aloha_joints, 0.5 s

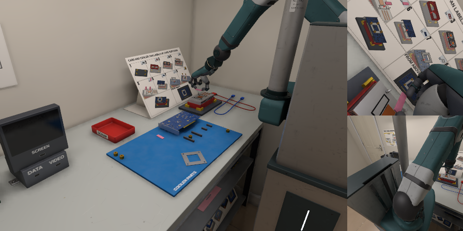R joints -77 42 103 -3 -18, 198 591 96, 19 0 -98, -2 100 0, 18, tips 17 24 106, 17 70 107, 6 44 68. Torso joints 714. Base. Camera -767 25 478, 72 54 -43, 61 -79 2
[-1.335, 0.741, 1.790, -0.060, -0.316, 0.19, 0.017, 0.024, 0.106, 0.017, 0.070, 0.107, 0.006, 0.044, 0.068, 0.714, 0.000, 0.000, 0.000]

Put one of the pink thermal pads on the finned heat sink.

[-1.340, 0.756, 1.797, -0.078, -0.307, 0.15, 0.017, 0.026, 0.106, 0.017, 0.067, 0.107, 0.006, 0.044, 0.068, 0.714, 0.000, 0.000, 0.000]
